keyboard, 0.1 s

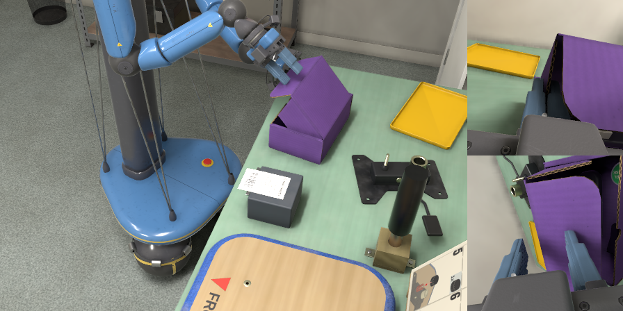R 152 844 1233, 70 60 -39, -52 80 29, 47. L 244 921 1345, 87 4 -49, -49 0 -87, 6. Base. Camera 1049, 0 68 73, 100 0 0

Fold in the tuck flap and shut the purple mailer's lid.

R> a2 r4 L> x6
